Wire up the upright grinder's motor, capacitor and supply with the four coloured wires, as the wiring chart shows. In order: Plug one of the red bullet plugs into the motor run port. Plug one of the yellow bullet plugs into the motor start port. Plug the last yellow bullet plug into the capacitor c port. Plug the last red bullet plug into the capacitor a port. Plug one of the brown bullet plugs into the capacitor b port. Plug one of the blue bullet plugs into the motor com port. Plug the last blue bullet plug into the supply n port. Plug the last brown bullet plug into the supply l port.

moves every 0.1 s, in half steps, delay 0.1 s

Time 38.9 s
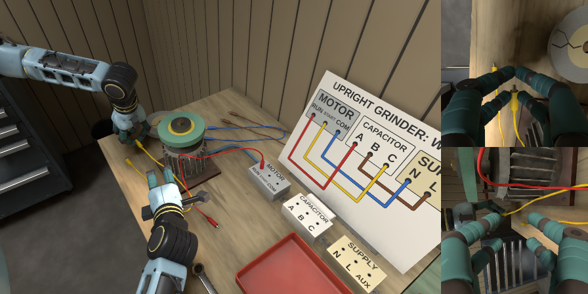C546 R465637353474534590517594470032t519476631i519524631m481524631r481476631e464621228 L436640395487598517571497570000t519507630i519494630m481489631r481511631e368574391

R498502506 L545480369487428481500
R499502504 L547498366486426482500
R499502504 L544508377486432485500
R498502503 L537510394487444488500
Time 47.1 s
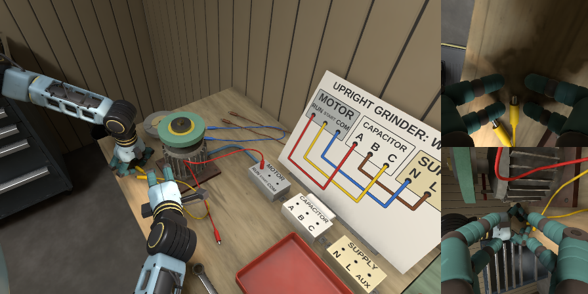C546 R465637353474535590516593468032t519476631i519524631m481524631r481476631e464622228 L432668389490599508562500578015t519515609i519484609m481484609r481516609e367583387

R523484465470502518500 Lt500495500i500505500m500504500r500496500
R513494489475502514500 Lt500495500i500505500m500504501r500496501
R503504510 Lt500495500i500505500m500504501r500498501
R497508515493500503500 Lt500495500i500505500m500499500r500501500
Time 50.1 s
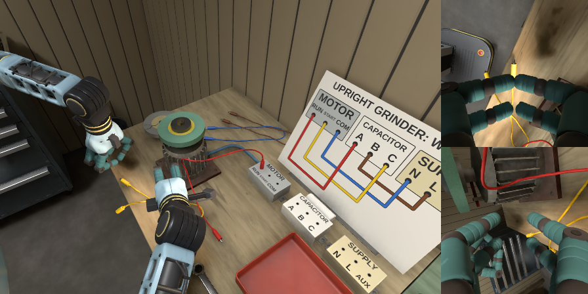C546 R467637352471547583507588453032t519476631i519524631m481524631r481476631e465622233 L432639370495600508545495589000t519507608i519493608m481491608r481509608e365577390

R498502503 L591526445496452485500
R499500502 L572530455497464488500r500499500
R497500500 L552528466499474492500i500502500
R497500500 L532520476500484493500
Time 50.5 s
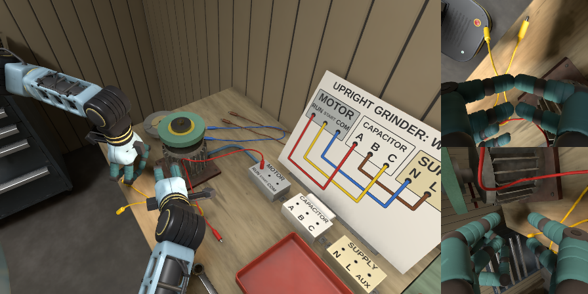C546 R467638353471547583507588453032t519476631i519524631m481524631r481476631e464622234 L447643361501600505520495598000t519506608i519493608m481492608r481509608e377585387

hold
L505504494500498497500t500498500i500502499m500501500
hold
Lt500498499r500499500
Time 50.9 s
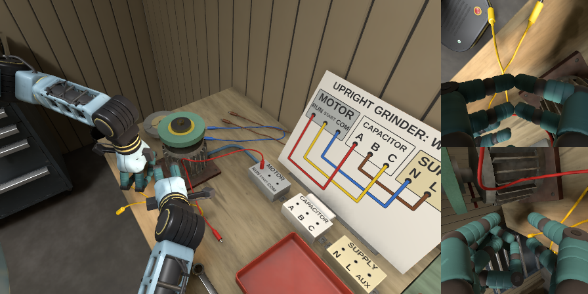C546 R467638353471547583507588453032t519476631i519524631m481524631r481476631e464622234 L450645359503600505514494599000t519506609i519493609m481492608r481508608e378587387

hold
L497498498
L479498495497496493500t500505503i500496503m500494504r500506504
L454498492492492487500t500519508i500482508m500481509r500518509
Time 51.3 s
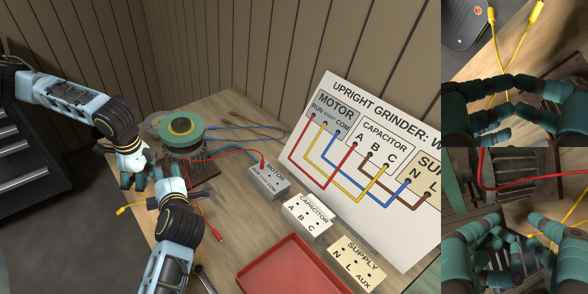C546 R467638353471547583507588453032t519476631i519524631m481524631r481476631e464622234 L450645359503600505515495599000t519506609i519493609m481493608r481508608e377586387

L418504488485486477500t500525508i500472509m500473510r500527510
L390514485479480468500t500524506i500475507m500476507r500523507
L372530482472474460500t500515503m500485503r500515503
L371544481467472457500
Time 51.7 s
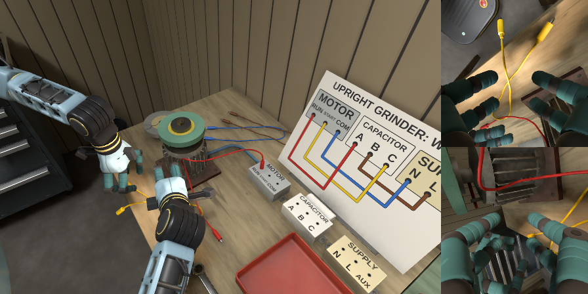C546 R467638353471547583507588453032t519476631i519524631m481524631r481476631e464622234 L437647358517599498505502600048t519532618i519468618m481468618r481532618e353578386

L388554481466474458500
L413558484470478463500
L444554489475484472500
L469548492483490483500
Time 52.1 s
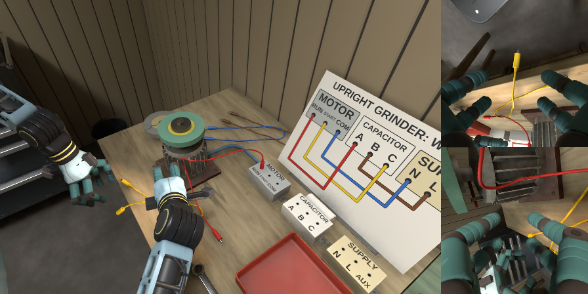C546 R467638353471547583507588453032t519476631i519524631m481524631r481476631e464622234 L419656354540590484493520598057t519537619i519464619m481464619r481536619e337562381

L486530495490494490500
L495516496
hold
hold
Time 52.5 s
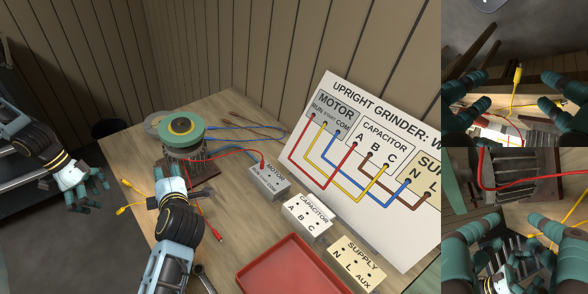C546 R467638354471547583507588453032t519476631i519524631m481524631r481476631e464622234 L417661354547586480491527596057t519537619i519464619m481463619r481536619e336563381

hold
hold
Lt500504504i500495504m500496504r500504504
Lt500514510i500486510m500486510r500514510
Lt500520511i500481512m500481512r500519512
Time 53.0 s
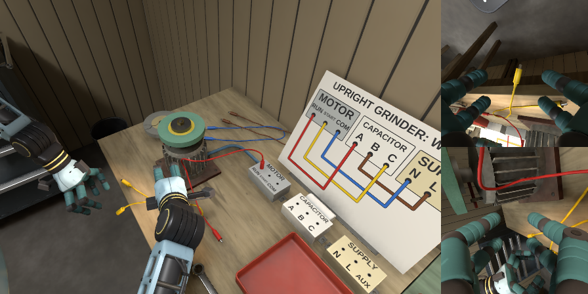C546 R467638354471547583507588453032t519476631i519524631m481524631r481476631e464622234 L417661354546586480491526596068t519542624i519459623m481459623r481541623e336563381

Lt500523507i500479509m500479509r500521509
hold
Li500489501m500489501r500511501
hold
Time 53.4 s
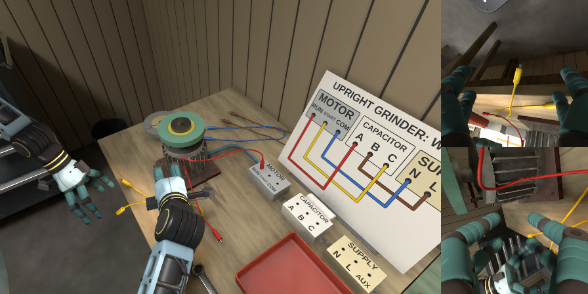C546 R467638354471547583507588453032t519476631i519524631m481524631r481476631e464622234 L417661354546586480491526596112t518565631i519437632m481437632r481562632e336563381

Lt500501500
Lt500494501i500500499m500500499r500500499
Lt500485502i500505501m500506501r500494501
Lt500469505i500518505m500518505r500482505
Lt500469502i500518504m500518504r500482504
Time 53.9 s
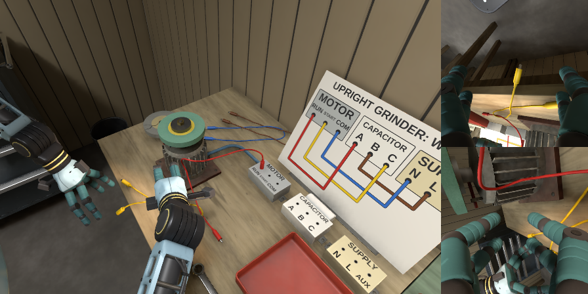C546 R467638354471547583507588453032t519476631i519524631m481524631r481476631e464622234 L417661354546586480491526596102t518555633i519437632m481437632r481562632e336563381

Lt500474499i500518504m500518504r500482504
Lt500484496i500516502m500517502r500483502
Lt500491497i500514501m500514501r500486501
Lt500496498i500510500m500510500r500490500
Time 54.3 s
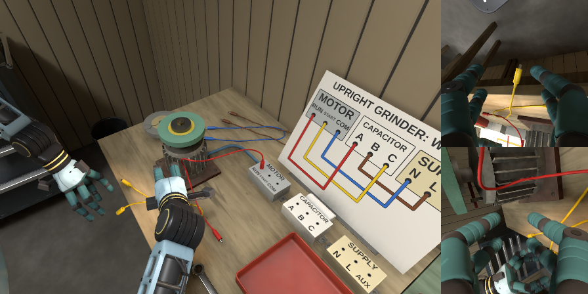C546 R467638354471547583507588453032t519476631i519524631m481524631r481476631e464622234 L417661354546586480491526596049t518524632i519458637m481459637r481541637e336563381

Li500507499m500507499r500493499
Li500505499m500506499r500494499
Li500505498m500505498r500495498
Li500505498m500505498r500495498
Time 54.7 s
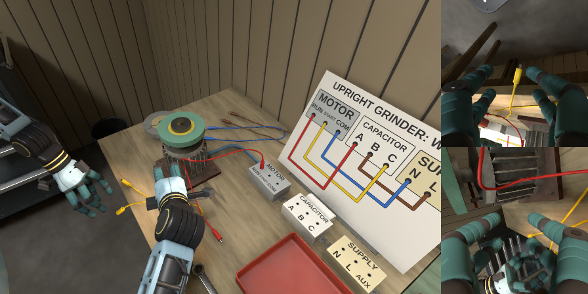C546 R467638354471547583507588453032t519476631i519524631m481524631r481476631e464622234 L417661354546586480491526596037t519521631i519468636m481468636r481532636e336563381

Li500505498m500505498r500495498
Li500506498m500506498r500494498
Li500506498m500506498r500494498
L500504497503502500500i500506497m500505497r500495497
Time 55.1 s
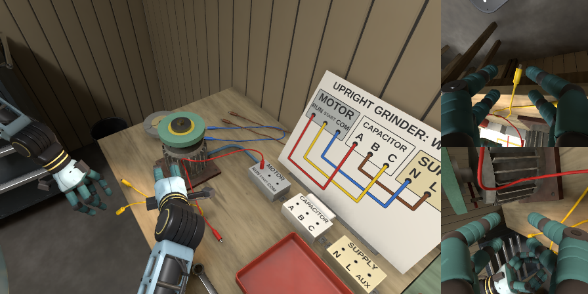C546 R467638354471547583507588453032t519476631i519524631m481524631r481476631e464622234 L417661354546586480491526596031t519521631i519474634m481474633r481525633e336563381

L502514497508504499500
L504528495520508497500m500502499r500498499
L506544492531512495500
L509550491532512493500
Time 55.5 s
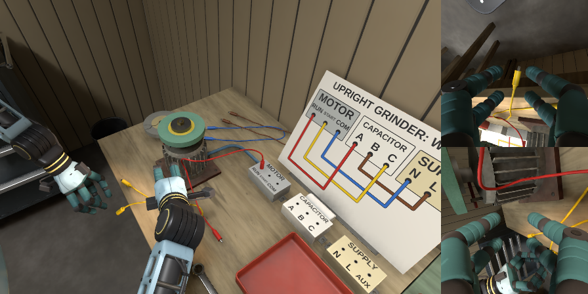C546 R467638354471547583507588453032t519476631i519524631m481524631r481476631e464622234 L417664354547587485494520598026t519521631i519479631m481479631r481521631e337567381

L512548494526508494500
L514538495517504497500
L514528495
L510518497
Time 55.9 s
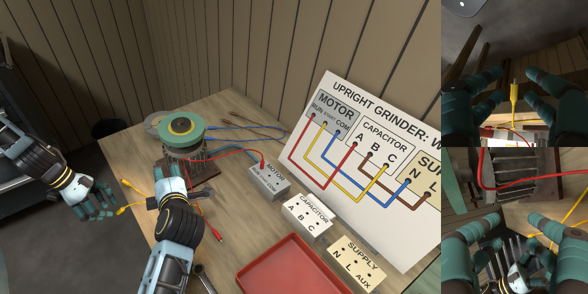C546 R467638354471547583507588453032t519476631i519524631m481524631r481476631e464622234 L419672353549587494500507600026t519521631i519479631m481479631r481521631e340575380

L505508496
hold
hold
L505504496
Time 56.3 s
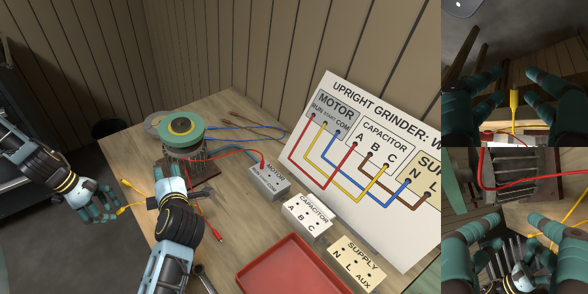C546 R467638354471547583507588453032t519476631i519524631m481524631r481476631e464622234 L420674353548587495500506600026t519521631i519479631m481479631r481521631e340576379

L510508497e511508505
L511510498
L510508500
hold
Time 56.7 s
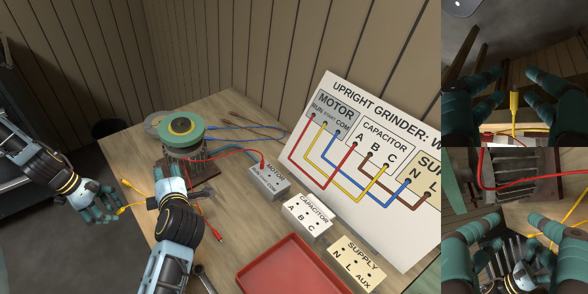C546 R467638354471547583507588453032t519476631i519524631m481524631r481476631e464622234 L422675353548587495500506600026t519521631i519479631m481479631r481521631e342578380

L502502497
hold
hold
Lm500512498r500488498
Lm500516494r500484494
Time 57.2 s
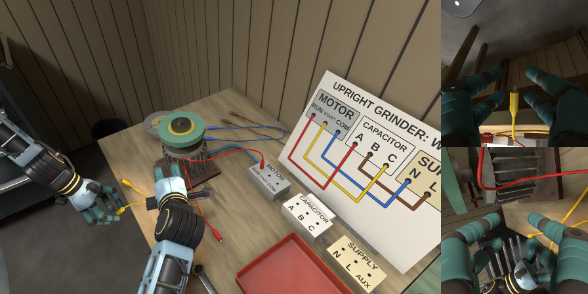C546 R467638354471547583507588453032t519476631i519524631m481524631r481476631e464622234 L422676353548587495500506600026t519521631i519479631m481481631r481519631e342578380

Lm500516494r500484494
Lm500516493r500484493
Lm500515493r500485493
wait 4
R504496491504500495500t500502500i500496499m500495499r500505499 L504480498
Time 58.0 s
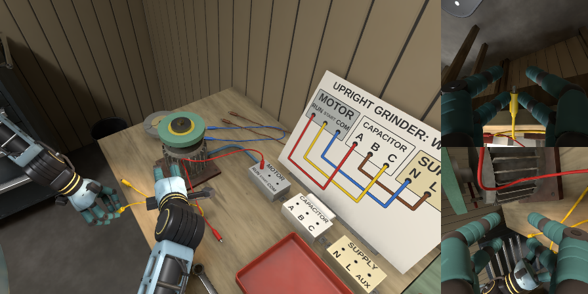C546 R467638354471547583507588453032t519476631i519524631m481524631r481476631e464622234 L422676353548587495500506600026t519521631i519479631m481489629r481511629e342578380

R507492483505500489500t500506498i500491497m500490497r500509497 L512460497
R512486469508498479500t500502499i500496499m500496499r500504499e511496464 L527432497500504500500
R514482461511498471500t500500501i500501501m500502501r500499501e514492453 L543416494500508500500
R515480452512496467500t500499501m500504501 L563408494500514500500
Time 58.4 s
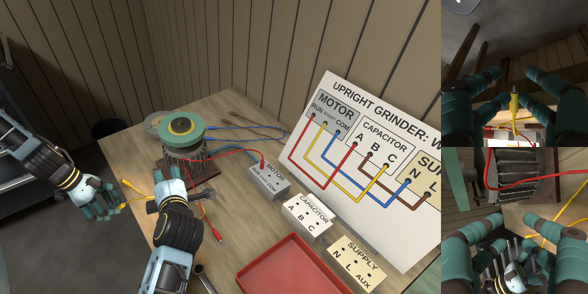C546 R469636350475547585516588456024t519479630i519519630m481518630r481481630e466621229 L426666353548587494501506600026t519521631i519479631m481489629r481511629e342575381

R516478450512496462500i500503501r500497501 L580410488501520498500
R516478450511496461500 L594420486500526497500
R517478453511498461500 L603428483500530497500
R514480456511498461500 L609438485500532497500
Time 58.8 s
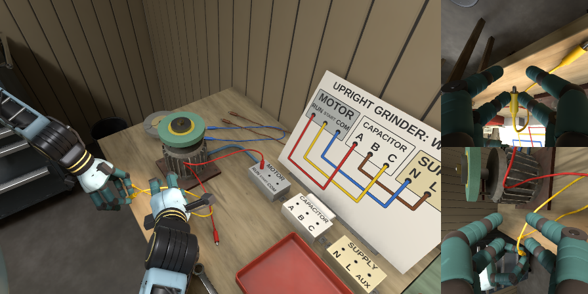C546 R472633342484546588537585462027t519479631i519521631m481521631r481479631e467619219 L440653351548587488514506599026t519521631i519479631m481489629r481511629e349576385

R515482459509498460500 L613446483498530496500
R514484463509496460500 L603460483499528494500
R514488471508496459500 L590472484501522496500
R513492485508498459500 L570484489501516496500
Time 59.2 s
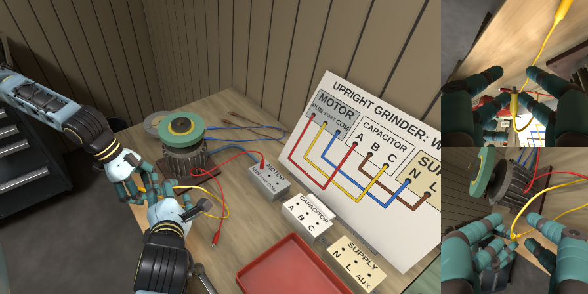C546 R475630336493544590556576468027t519479631i519522631m481521631r481478631e467616211 L458645349547586480531506595026t519521631i519479631m481489629r481511629e363582387

R511500498505498462500 L550492492500510497500
R507506515504500471500 L528496495
R503512527
R499512529
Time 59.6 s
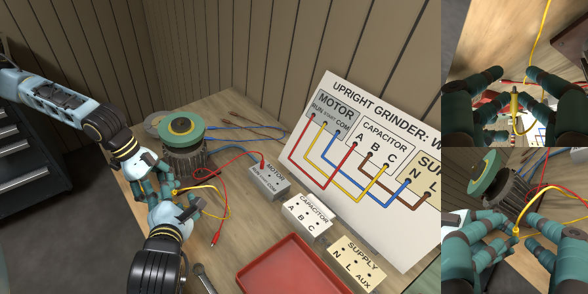C546 R477631337500542591570565470027t519479631i519522631m481521631r481478631e466617212 L465644348546586477535506593026t519521631i519479631m481489629r481511629e369584387

R499510522
R499506512
L500500497
hold
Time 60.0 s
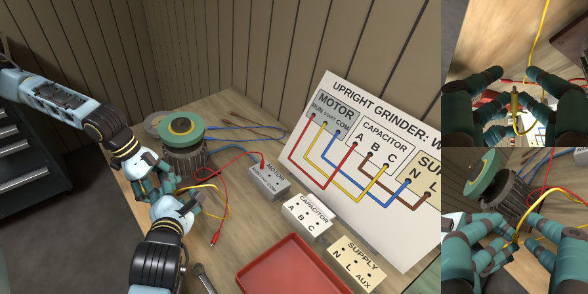C546 R477632340501542591570565469027t519479631i519522631m481521631r481478631e465618215 L465644348547585477535506593026t519521631i519479631m481489629r481511629e369584387

hold
hold
hold
R501506508
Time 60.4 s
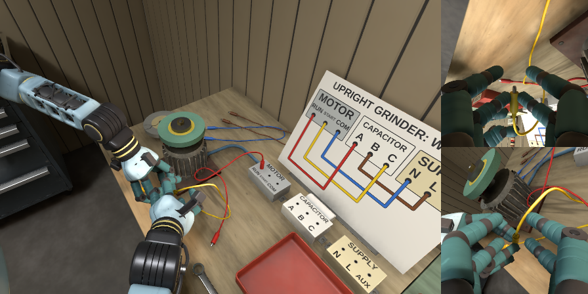C546 R477632340501542591570565469027t519479631i519522631m481521631r481478631e465618215 L465644348547585477535506593026t519521631i519479631m481489629r481511629e369584387

R503512520
R504516525
R501514523
R499508514 L498498499500502500500
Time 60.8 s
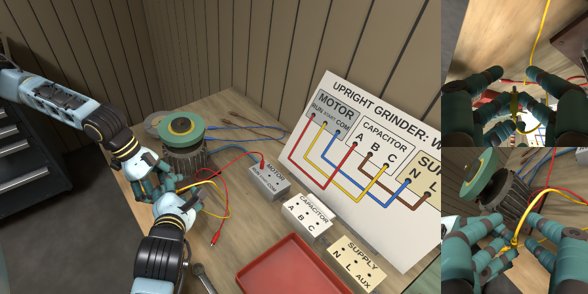C546 R477635344501542591570565470027t519479631i519522631m481521631r481478631e465619219 L465644348547585477535506593026t519521631i519479631m481489629r481511629e369584387

R498502506
hold
hold
Rm500491500r500508500
Rm500484494r500516494
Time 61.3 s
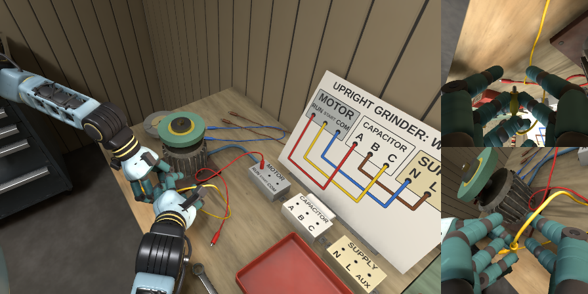C546 R477635345501542591570565469027t519479631i519522631m481521631r481479631e465620220 L465644348546585477536506593026t519521631i519479631m481489629r481511629e369584387

Rm500484494r500516494
Rm500484493r500516493
Rm500485492r500515492
Rm500485492r500515492
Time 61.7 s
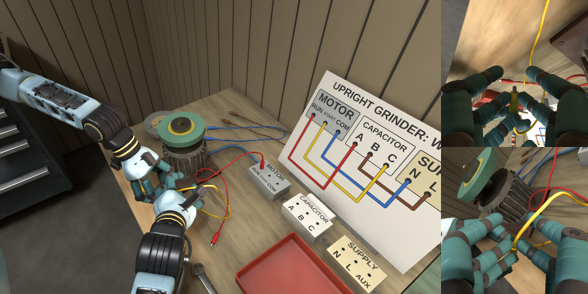C546 R477635345501542591570565469027t519479631i519522631m481509627r481490628e465620220 L465644348546586477536506593026t519521631i519479631m481489629r481511629e369584387

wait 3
Lm500508497r500493497
Lm500501500r500501500
Lt500502500i500498500m500498500r500502500
Lt500505500i500495500m500496500r500504500
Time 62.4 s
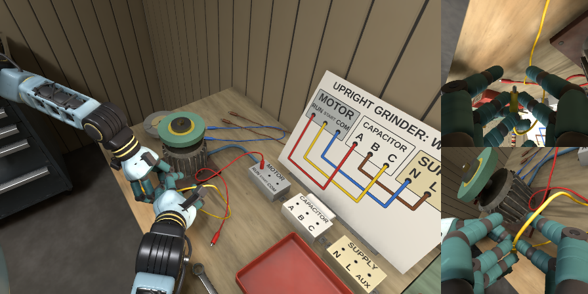C546 R477635345501542591570565469027t519479631i519522631m481508627r481491628e465620220 L465644348546586477536506593026t519521631i519479631m481488629r481513629e369584387

Lt500504500i500496500m500495500r500504500
hold
Lm500493501r500507501
Lm500493501r500507501
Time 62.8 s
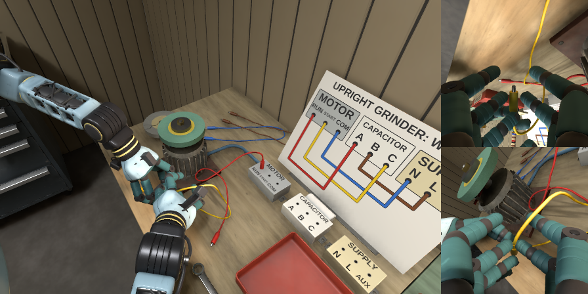C546 R477635345501542591570565469027t519479631i519522631m481508627r481491628e465620220 L465644348546585477536506593034t519525631i519475631m481483629r481517629e369584387

Lm500493501r500507501
Lr500505501
Lm500497501
Lr500502501
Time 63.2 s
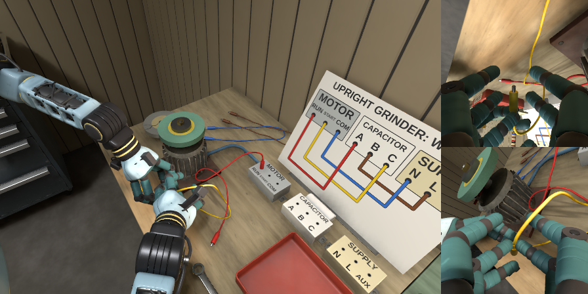C546 R477635345501542591570565469027t519479631i519522631m481508627r481491628e465620220 L465644348546585477536506593035t519525631i519475631m481476631r481524630e369584387

R502490501 L496488499
R506474505 L486470505
R514448515e523502526 L480458508495486506500
R521424530 L476460510486462517500
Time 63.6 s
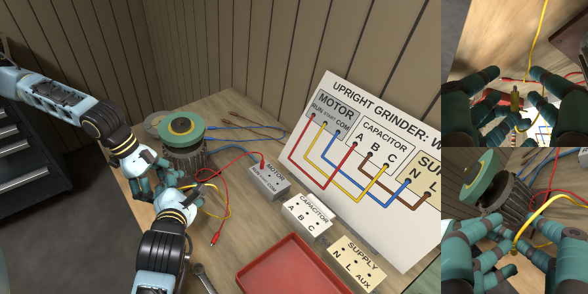C546 R478631346501542591570565470027t519479631i519522631m481508627r481491628e466620221 L464640349546586477534506594035t519525631i519475631m481475631r481526631e367582388

R524412545500500490500 L476468512477438528500
R528412557498502472500 L474480516470422535500
R529426563495504452500 L473486517469414537500
R529446563491504437500 L469490519470410538500
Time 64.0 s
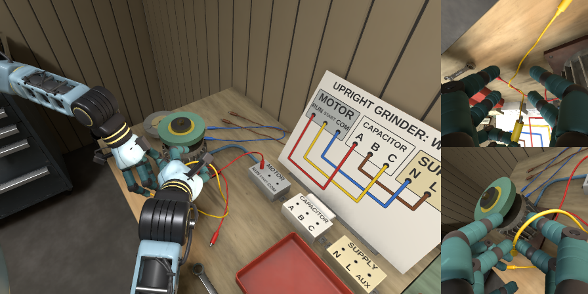C546 R483618355507543590577555468027t519479631i519522631m481508627r481491627e471621234 L459636351539590481492524597035t519525631i519475631m481475631r481525631e366581388

R530468561488504427500e522492582 L467494518473408537500
R536488560483506424500e524486576 L466496520475406534500
R541504559483506428500 L468498521478404534500
R545520554483504441500 L468500521481404533500
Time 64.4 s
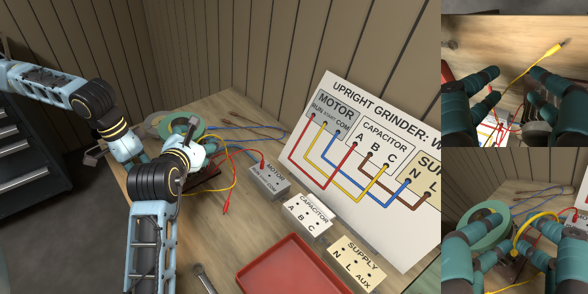C546 R489614366528543586591516463027t519479631i519522631m481508627r481491627e474619248 L453636355529595486438530573035t519525631i519475631m481475631r481525631e365581388

R542526545488502459500 L466502523483402530500
R535528533 L465504522486402529500e497496500
R526520519497500490500 L465504522490402527500
L465506522492402529500
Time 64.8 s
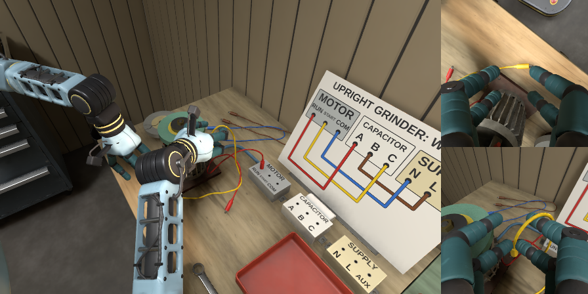C546 R496618373536542583592497462027t519479631i519522631m481508627r481491627e476617254 L447636360519598490405521524035t519525631i519475631m481475631r481525631e364580388

R506506499 L465508522494400525500
L464510523497398525500
L462514525499398522500
L462518525502398521500
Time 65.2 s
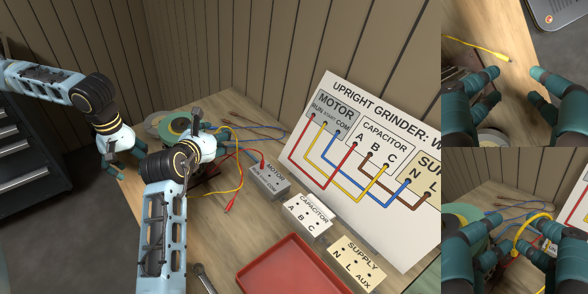C546 R497619373536542583592497462027t519479631i519522631m481508627r481491627e476617254 L441638364508600496406506466035t519525631i519475631m481475631r481525631e363581388

L465522522504406518500
L469524519506416516500
L474524516506436512500
L476526512504460508500
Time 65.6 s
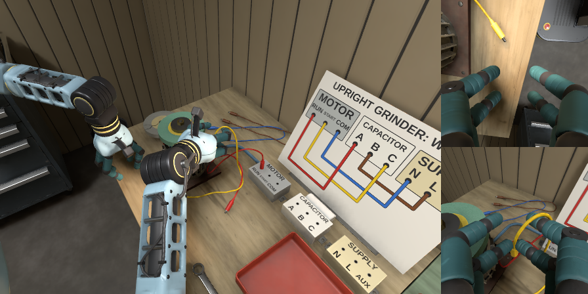C546 R497619373536542583592497462027t519479631i519522631m481508627r481491627e476617254 L435642368500600500434500424035t519525631i519475631m481475631r481525631e362582387

L484522508502480504500
L489514505
hold
hold
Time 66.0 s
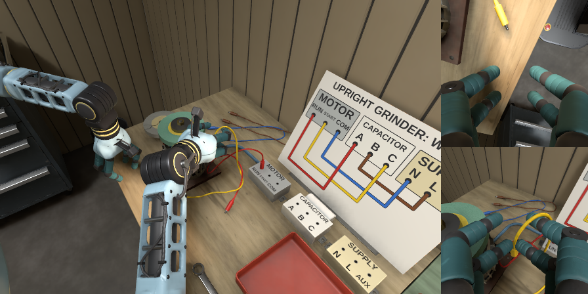C546 R497619373536542583592497462027t519479631i519522631m481508627r481491627e476617254 L433645370498600500442499419035t519525631i519475631m481475631r481525631e360583386

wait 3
R516496492500506500500 L510498493500496500500
R535498486500514500500 L523496489500490500500
R563502481500524500500e499500504 L539490484502480501500
R582512478500532500500e499500509 L551484480502472501500
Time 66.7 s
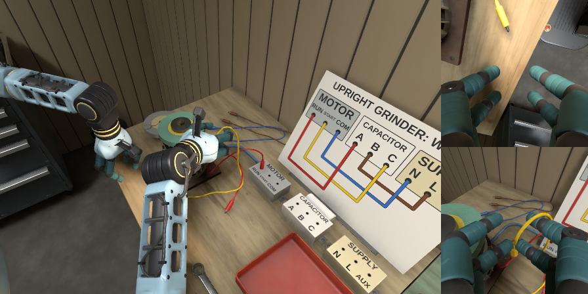C546 R500619372540542581590497458027t519479631i519522631m481508627r481491627e476617254 L435645369498600500444499417035t519525631i519475631m481475631r481525631e363585386

R599522482500532500500e507496510 L559480476500466500500e563524498
R605530487500526500500 L565478475501462498500
R611534496 L565484475501458498500
R608536504501508498500 L565490475501456498500
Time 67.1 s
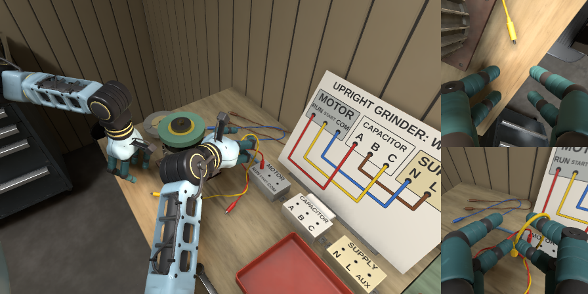C546 R517623370552542574582497443027t519479631i519522631m481508627r481491627e478616255 L445642366497600500462499408035t519525631i519475631m481475631r481525631e374589385

R598534511 L556504476500462500500
R580530516 L546514481500470500500
R560520516500500500500 L527520487500482500500
R541512515 L515520493
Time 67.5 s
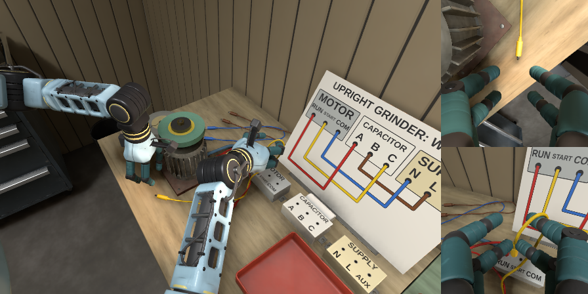C546 R533629372554542573581497441027t519479631i519522631m481508627r481491627e483613259 L455643362497600499482499402035t519525631i519475631m481475631r481525631e383593383

R521506508 L505514496
R509502501 L501506496501500498500
hold
L500498497
